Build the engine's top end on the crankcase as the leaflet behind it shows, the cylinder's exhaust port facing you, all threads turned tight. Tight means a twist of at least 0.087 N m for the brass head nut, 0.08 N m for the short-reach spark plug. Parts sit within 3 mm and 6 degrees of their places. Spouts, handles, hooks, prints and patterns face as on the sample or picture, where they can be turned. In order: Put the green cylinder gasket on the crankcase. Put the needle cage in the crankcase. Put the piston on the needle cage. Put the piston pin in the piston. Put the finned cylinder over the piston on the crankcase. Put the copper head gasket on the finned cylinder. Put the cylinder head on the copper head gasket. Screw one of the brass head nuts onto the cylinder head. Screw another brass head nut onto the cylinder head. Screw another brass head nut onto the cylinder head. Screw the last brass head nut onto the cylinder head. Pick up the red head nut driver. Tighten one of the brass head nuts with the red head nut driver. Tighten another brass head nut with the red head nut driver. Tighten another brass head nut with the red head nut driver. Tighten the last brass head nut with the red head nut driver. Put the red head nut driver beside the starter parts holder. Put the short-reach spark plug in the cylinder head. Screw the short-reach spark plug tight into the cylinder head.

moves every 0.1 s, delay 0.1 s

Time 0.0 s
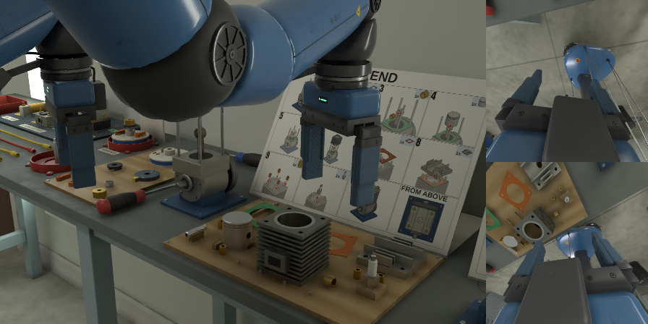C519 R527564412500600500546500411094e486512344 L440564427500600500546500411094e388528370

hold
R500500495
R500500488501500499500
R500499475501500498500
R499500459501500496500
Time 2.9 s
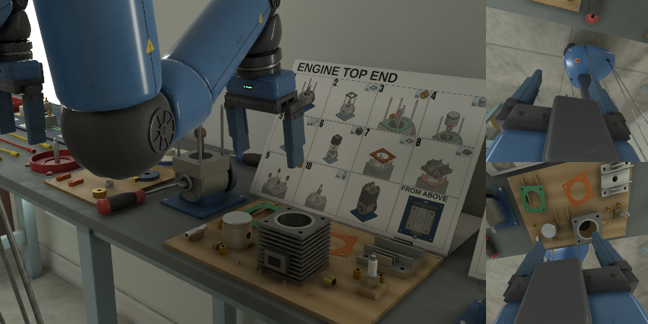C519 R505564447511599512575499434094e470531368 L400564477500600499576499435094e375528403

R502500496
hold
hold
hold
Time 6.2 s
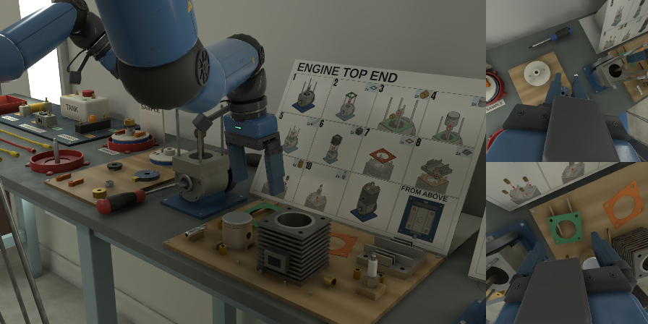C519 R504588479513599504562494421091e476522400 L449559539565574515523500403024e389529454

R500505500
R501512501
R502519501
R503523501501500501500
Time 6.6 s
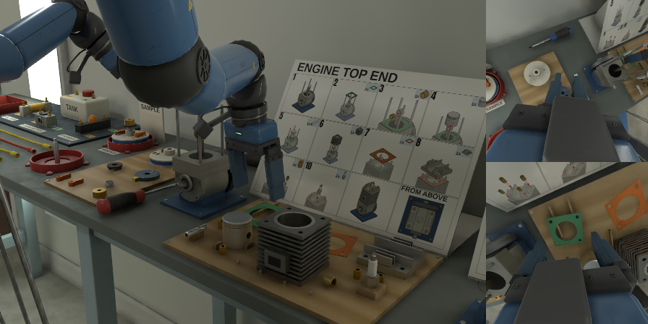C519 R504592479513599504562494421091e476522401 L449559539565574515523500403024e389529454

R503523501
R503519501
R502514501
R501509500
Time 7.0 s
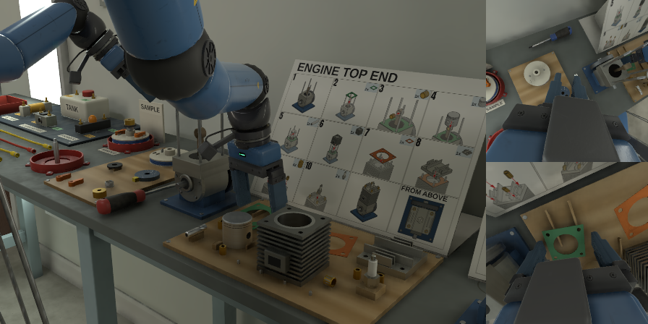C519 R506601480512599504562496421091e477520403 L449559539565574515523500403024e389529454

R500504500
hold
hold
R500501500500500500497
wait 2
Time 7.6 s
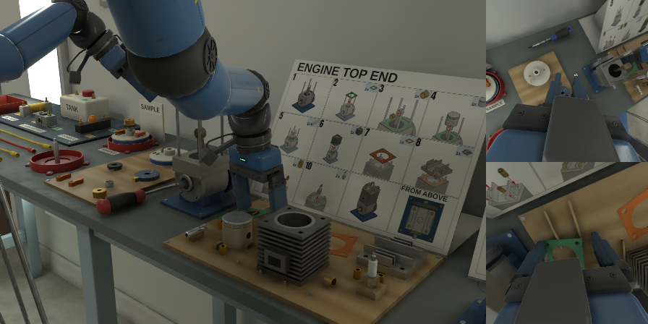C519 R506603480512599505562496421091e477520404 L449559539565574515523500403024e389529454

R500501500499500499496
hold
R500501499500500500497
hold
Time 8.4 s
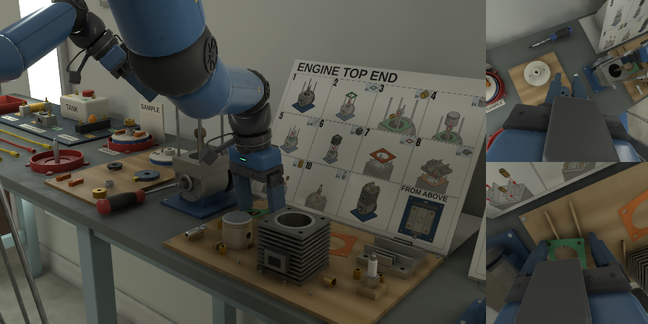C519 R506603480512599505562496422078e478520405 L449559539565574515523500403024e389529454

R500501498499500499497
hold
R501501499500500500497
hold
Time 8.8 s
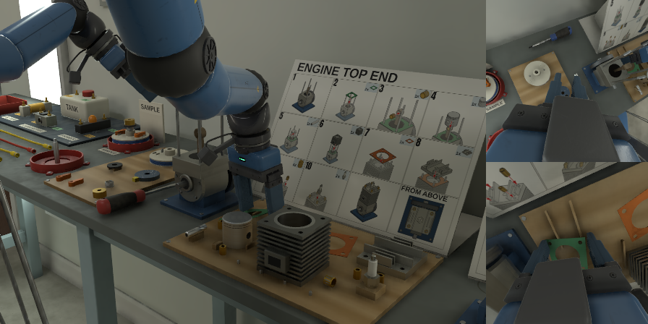C519 R506603480513599505562496422076e477520405 L449559539565574515523500403024e389529454

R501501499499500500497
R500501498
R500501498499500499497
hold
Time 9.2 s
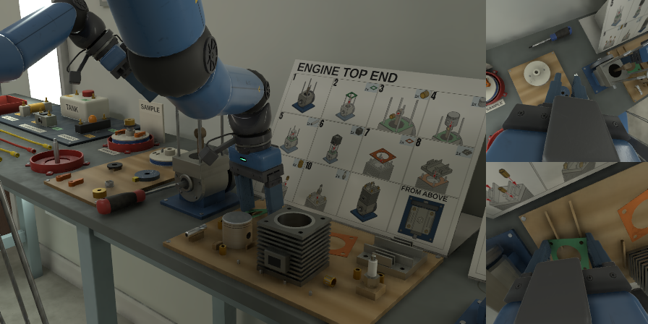C519 R506603480512599505562496422069e478520405 L449559539565574515523500403024e389529454

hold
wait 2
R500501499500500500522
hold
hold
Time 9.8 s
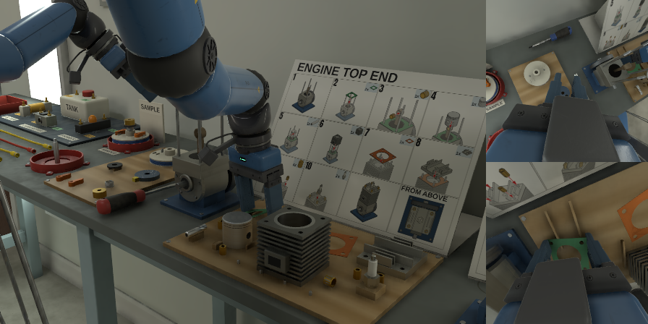C519 R506603480512599505562496422069e477520404 L449559539565574515523500403024e389529454

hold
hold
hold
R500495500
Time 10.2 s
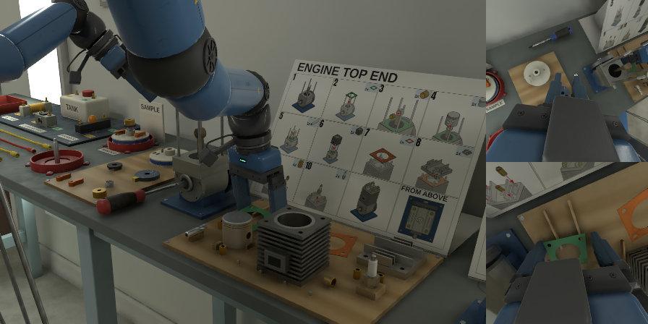C519 R506603480512599504562496422091e477520404 L449559539565574515523500403024e389529454

R499487500
R497479499
R496472498
R496472498
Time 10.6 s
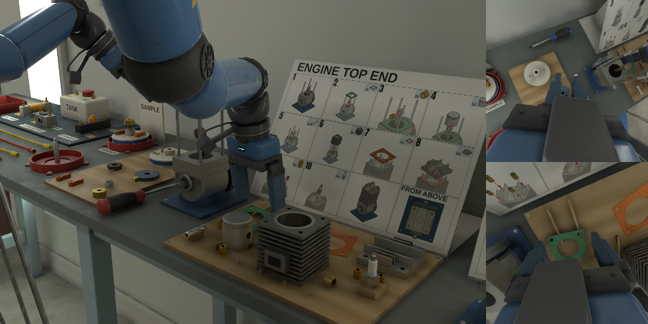C519 R505596480512599505562496422091e477521402 L449559539565574515523500403024e389529454

R497479499
R498488499
hold
R500499500
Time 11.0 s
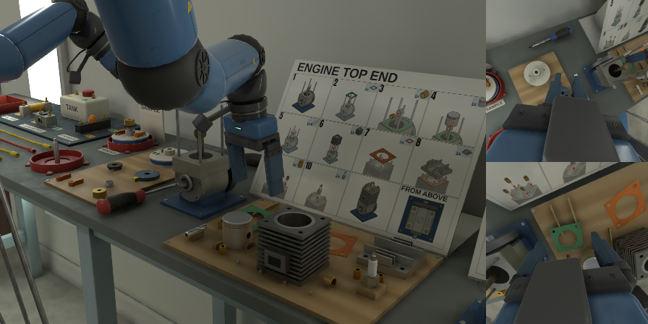C519 R504588479512599505562496422091e476523400 L449559539565574515523500403024e389529454

hold
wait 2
R495500496500499500500
R489501492501498501500
R488501491501497502500
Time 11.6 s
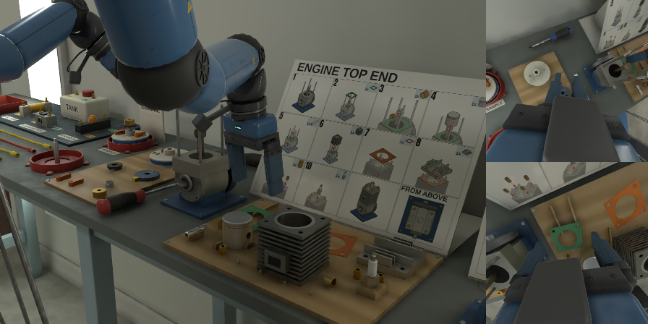C519 R504588479512599505562496422091e475523399 L449559539565574515523500403024e389529454

R490500492501497502500
R494500495
hold
hold
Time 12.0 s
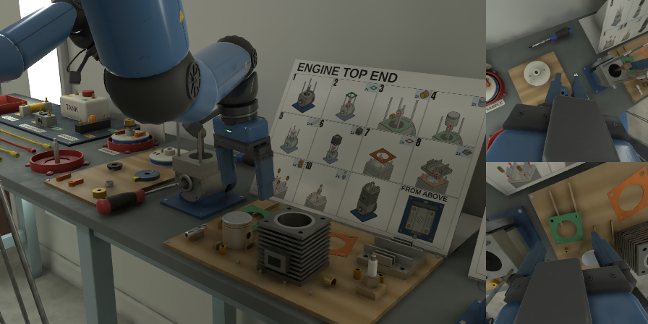C519 R499589475510599506565498424091e473525394 L449559539565574515523500403024e389529454

hold
hold
R501505500
R501512500
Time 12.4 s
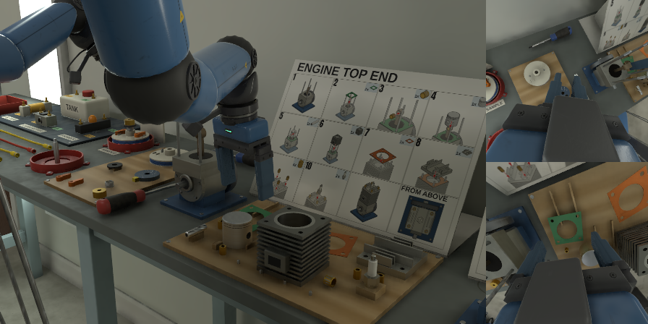C519 R499589476510599506565498424091e473525394 L449559539565574515523500403024e389529454

R502519501
R503523502
R502523502500499500500
R501520501
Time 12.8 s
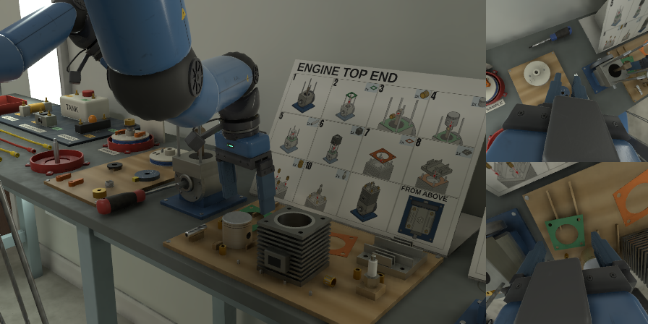C519 R500595476510599506565498424091e474524396 L449559539565574515523500403024e389529454

R501514501
R501509500501500500500
hold
hold
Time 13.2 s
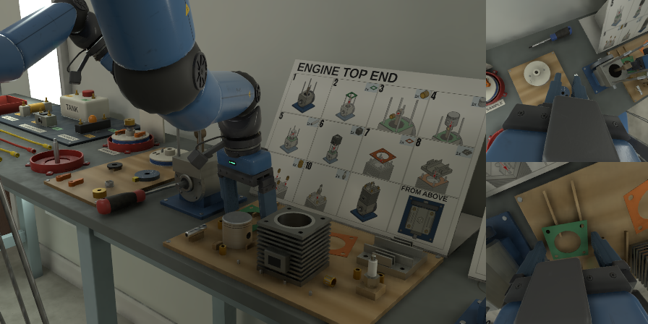C519 R500604477510599507566499425091e475523398 L449559539565574515523500403024e389529454

R500500500
R500500500500500500497
R500500500500500500496
hold
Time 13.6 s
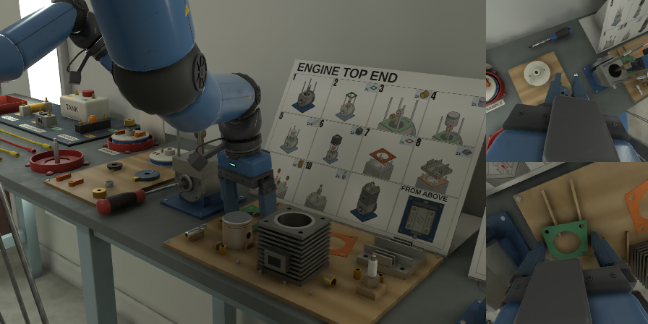C519 R500604476509599507566499425089e475523398 L449559539565574515523500403024e389529454

R500500500500500500497
hold
R500500500500500500497
hold
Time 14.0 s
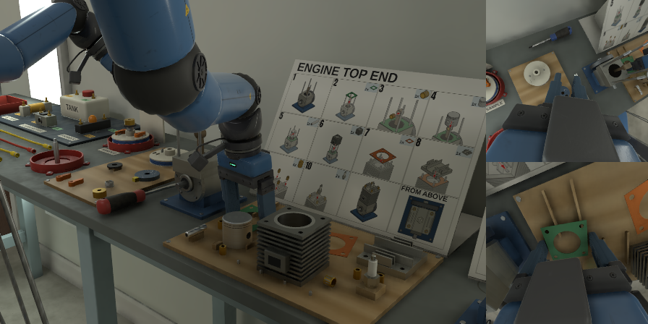C519 R500604476509599507566499425080e475523398 L449559539565574515523500403024e389529454

R500500500500500500497
hold
R500500500500500500497
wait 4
R499492500
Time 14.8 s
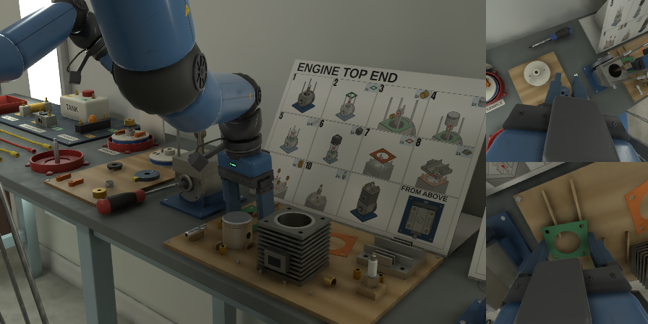C519 R500604476509599507566499425077e475523398 L449559539565574515523500403024e389529454

R498483500
R497473502
R495465504
R493455507500499500500
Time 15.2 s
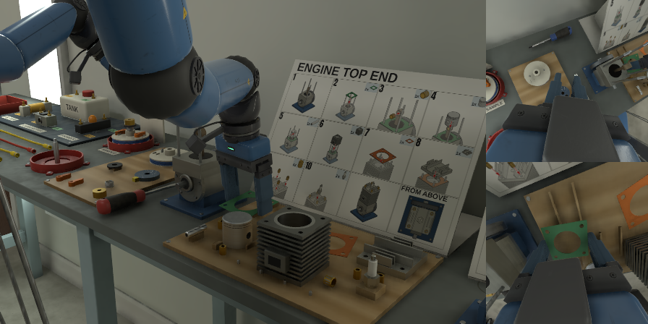C519 R499595477509599507566499425077e474524397 L449559539565574515523500403024e389529454

R491446510500498501500
R490442512501498501500
R490441512502498500500
R491441513503499500500
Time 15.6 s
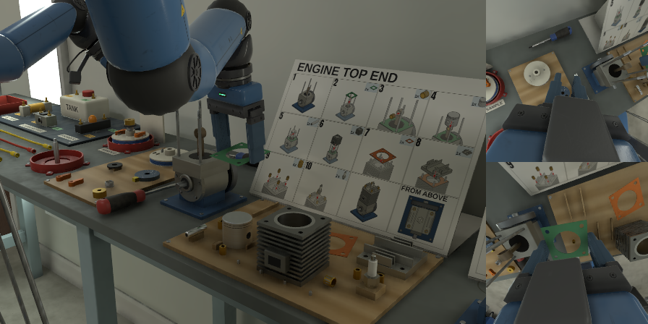C519 R495571482508599509568501426077e473524398 L449559539565574515523500403024e389529454

R490442514503499500500
R484447520502497501500
R478457526500496503500
R471477534498495504500
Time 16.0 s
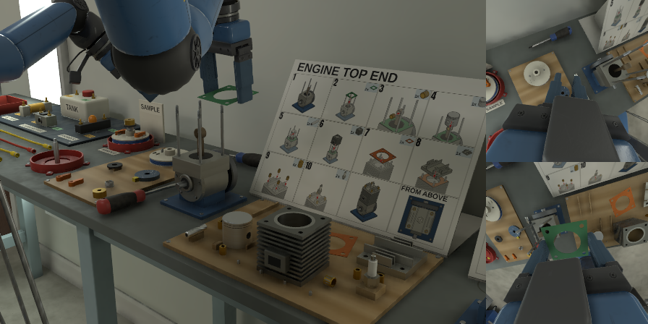C519 R489547489507599513570504429077e473519406 L449559539565574515523500403024e389529454

R467498537495495504500
R474517527494496503500
R485528515494497502500
R494526505495499502500
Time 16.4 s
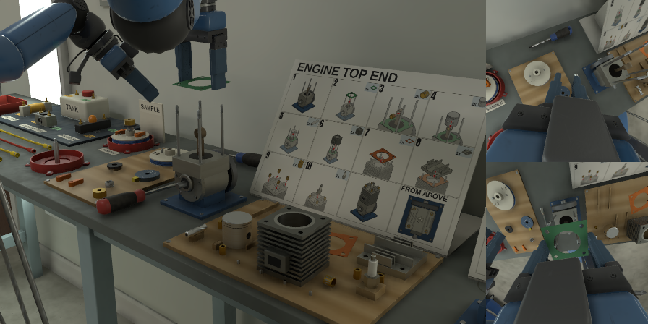C519 R477548502502600506575503433077e470509421 L449559539565574515523500403024e389529454

R499517500496500501500
R501508498
R500502499499500500500
R500500500
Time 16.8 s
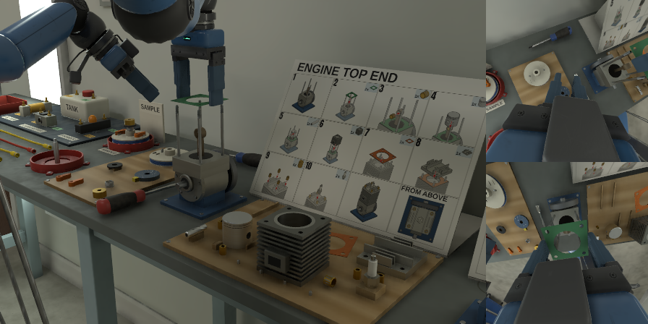C519 R477555503500600500575500434077e470507424 L450559539565574515523500403024e389529454

hold
R500501500
R500504499
R499508499
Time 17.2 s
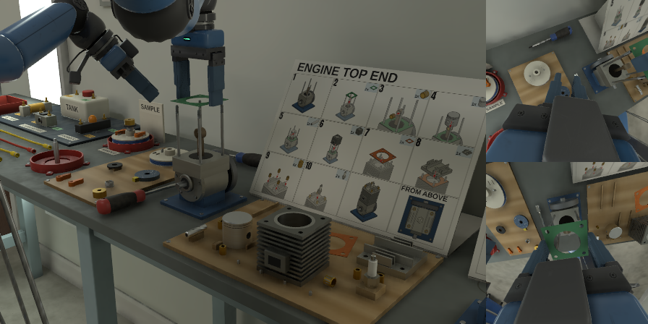C519 R477555503500600500575500434077e470506424 L449559539565574515523500403024e389529454

R499511499
R500514500
R500521500
R500528500
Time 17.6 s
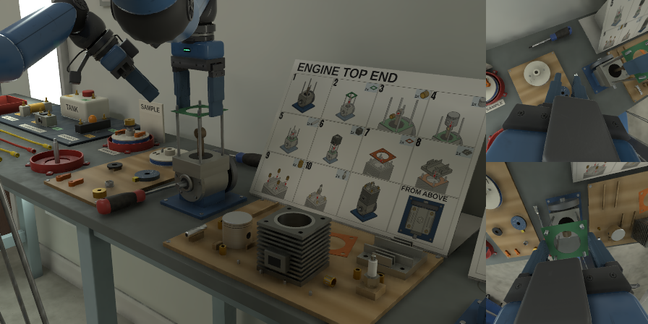C519 R476561503500600500575500434077e470507423 L449559539565574515523500403024e389529454

R500533499
R500534500
R500529500
R500523500
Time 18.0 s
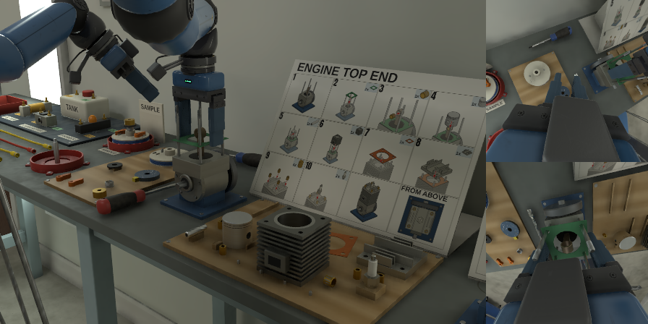C519 R476575503500600500575499434077e470507424 L449559539565574515523500403024e389529454

R500516500
R500510500501500500510
hold
hold
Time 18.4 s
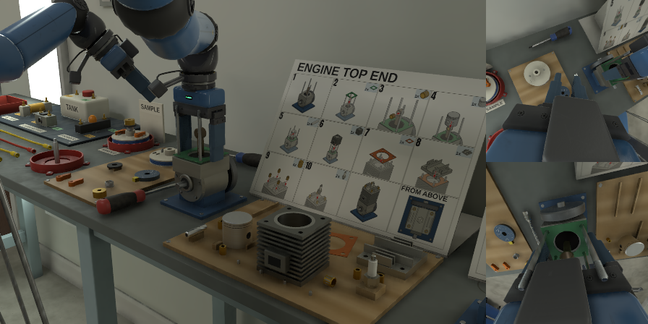C519 R476581503500600500575500434077e470506425 L449559539565574515523500403024e389529454

hold
hold
R500500500
hold
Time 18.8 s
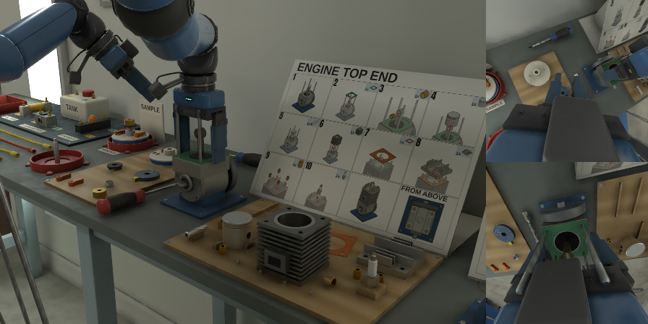C519 R476582503500600500575500434087e470506425 L449559539565574515523500403024e389529454

hold
hold
hold
hold
hold
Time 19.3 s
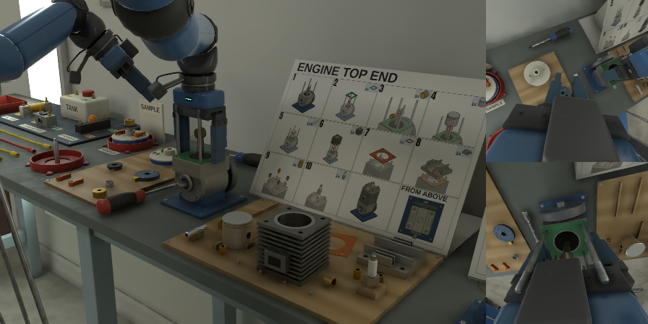C519 R476582503500600500575500434087e470506424 L449559539565574515523500403024e389529454

R500492500
R500482500
R500468500
R500455500501500500500
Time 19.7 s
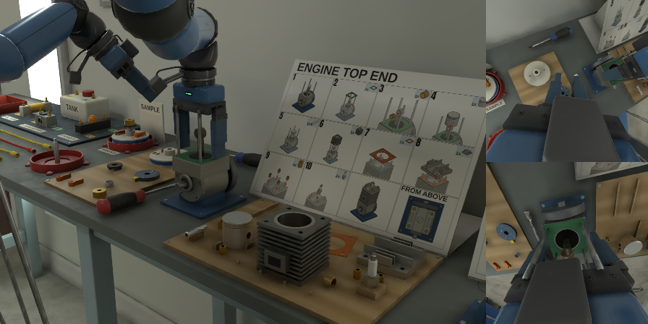C519 R476578503500600501575500434087e470507424 L449559539565574515523500403024e389529454

R500448500
R500447500502500500497
R502455498503499500496
R505467492503496500500
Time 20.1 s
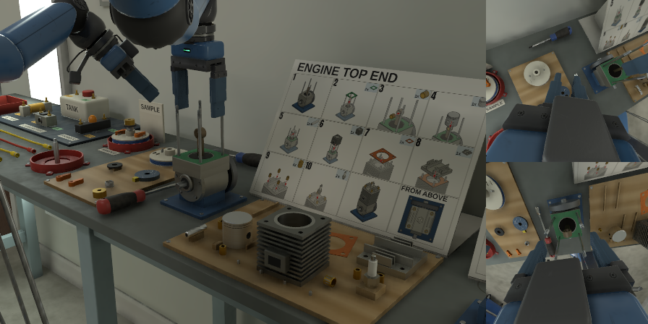C519 R476560503500600502575501434087e470508422 L449559539565574515523500403024e389529454

R514481479504489498497
R523494467505482497500
R529502458505478497497
R532506453503476496500
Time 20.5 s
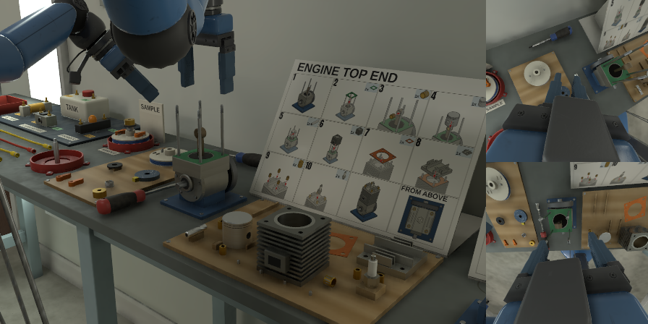C519 R482547495502599510585504447080e472515414 L449559539565574515523500403024e389529454

R531513452501476495497
R530519453499477495500
R529523454497477496497
R529525455495478497500
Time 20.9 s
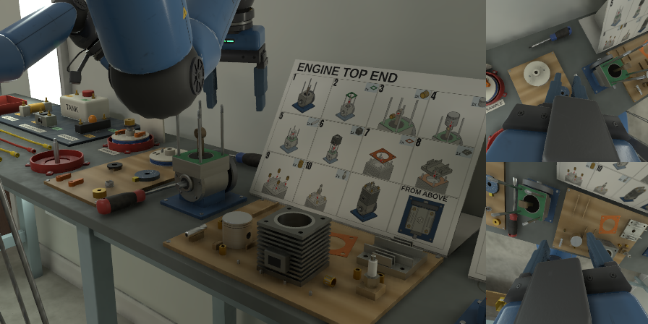C519 R496552474503599514598499480074e474525395 L450559538565574515523500403024e389529454

R529526455493478498497
R528526454492477499500
R528525454494477500497
R528525455495478500500
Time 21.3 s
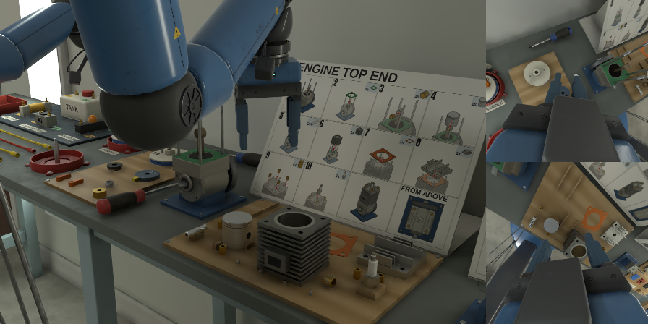C519 R509564454502600506599497515068e475529381 L449559539565574515523500403024e389529454

R528525455496478500497
R528525455497477500500
R528524456498477500497
R526524459499479500500
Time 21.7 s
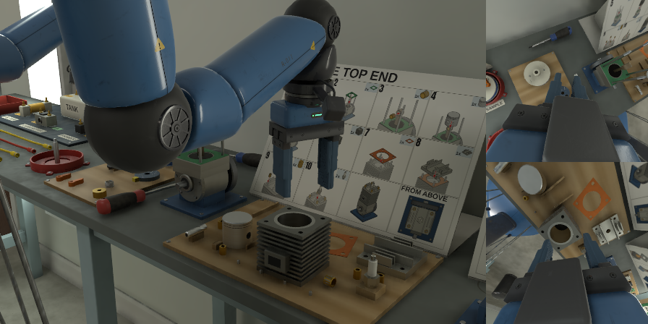C519 R521575434500600501588499548062e473531371 L449559539565574515523500403024e389529454

R520525468499483500497
R514525478499488499500
R508520489499494499497
R503514497
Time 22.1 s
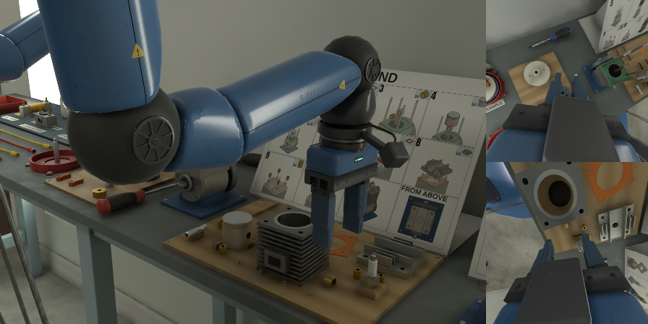C519 R530586419499600500572500569056e471532366 L449559539565574515523500403024e389529454

R501507500500500500497
hold
R500499500500500500497
hold
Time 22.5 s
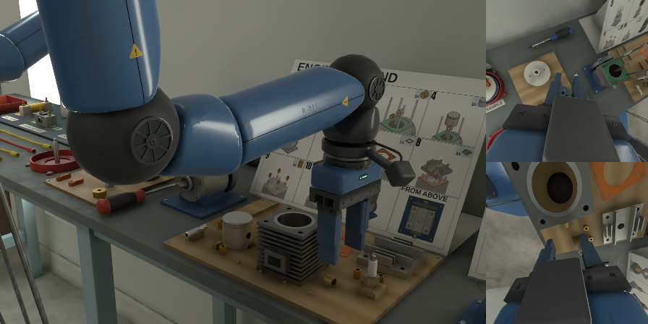C519 R531590418499600499571501570050e471532366 L449559539565574515523500403024e389529454

R500499500500500499497
hold
R499503500500500500494
R500508501
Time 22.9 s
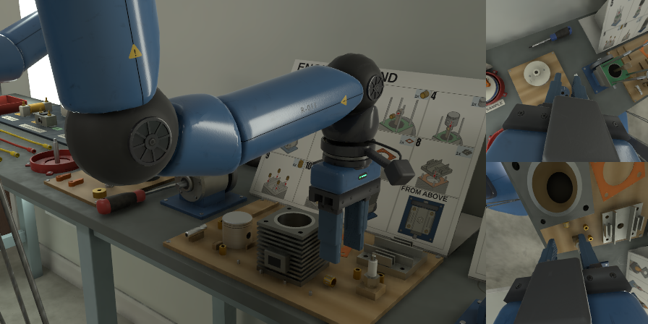C519 R531590418500600499571500570044e471532366 L449559539565574515523500403024e389529454

R500515501501501500494
R500521500501502500500
R499524500500502500494
R500521500
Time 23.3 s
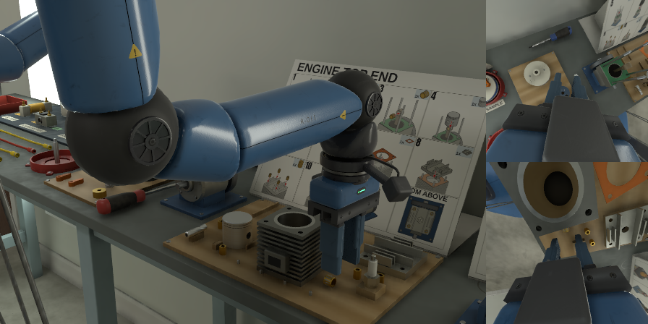C519 R531596418500600500572500569032e471532366 L449559539565574515523500403024e389529454

R500516500
R500512500
R500507500
hold
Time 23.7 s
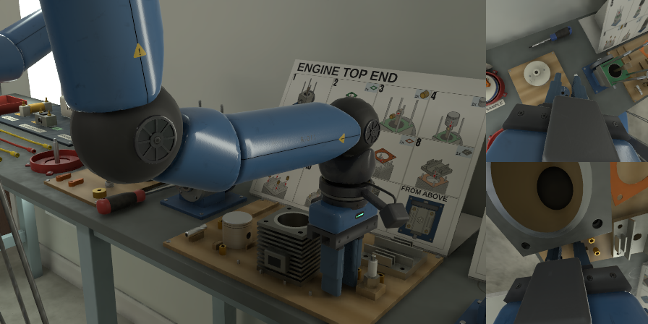C519 R531604419500600500573500568026e472532367 L449559539565574515523500403024e389529454

R500501499500500499497
hold
R500501500500500500494
R501501501501500500494
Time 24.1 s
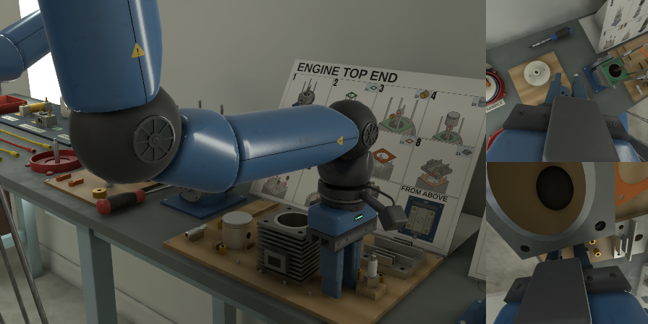C519 R531604419501600500573499568026e472532367 L449559539565574515523500403024e389529454

R501501501501500500494
R501501500500500500494
R501501501500500500495
hold
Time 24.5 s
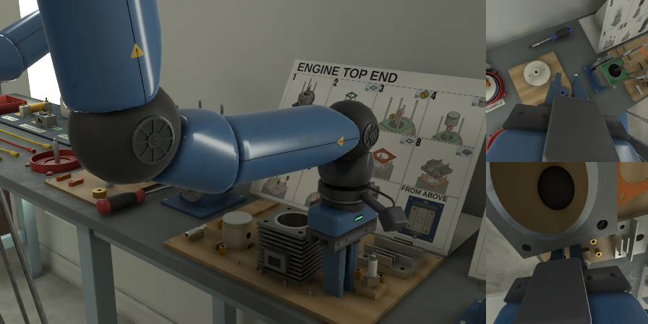C519 R531604418500600500573500568014e472532367 L449559538565574515523500403024e389529454

R500501500500500499495
hold
R500501499500500500500
hold
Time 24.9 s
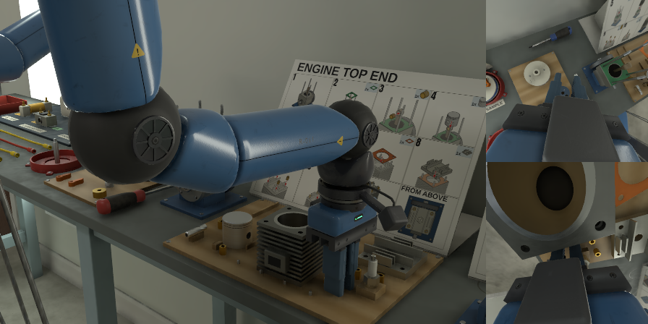C519 R531604419501600500573499569014e472532367 L449559539565574515523500403024e389529454

hold
R500494500
R500485500
R500474500
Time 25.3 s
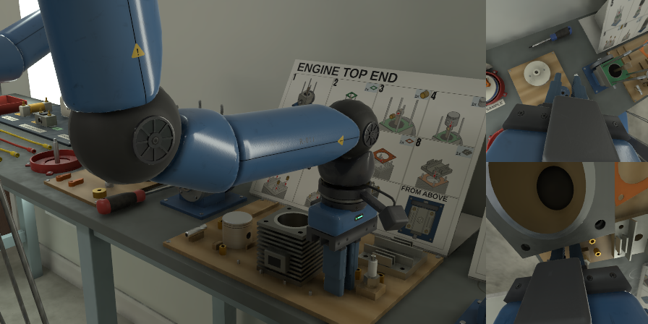C519 R531603419500600500573499569014e471532366 L449559539565574515523500403024e389529454

R499465500
R498454502500501500500
R494448505500503500500
R483456516500510501500
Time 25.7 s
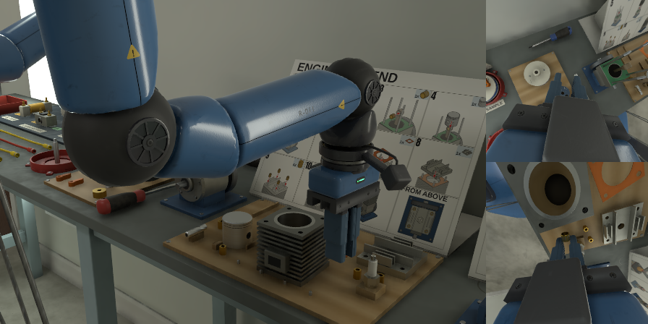C519 R531588419501600501573499568014e470532366 L449559539565574515523500403024e389529454

R472469528499518501500
R464483537499523501500
R459493542500526501500
R457498543501527500500
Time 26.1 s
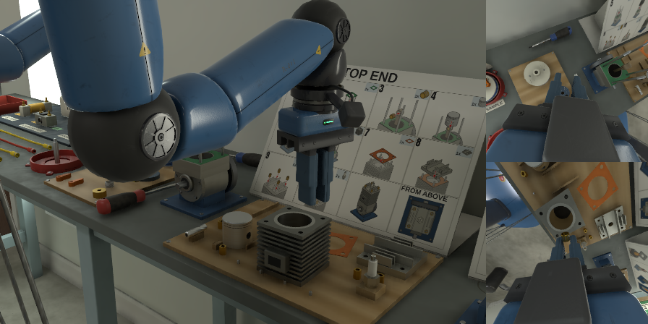C519 R520574430501600500587500549014e471532369 L449559539565574515523500403024e389529454

R457498543501528500500
R457498543501528501500
R457498544500527501500
R457498543500527501500
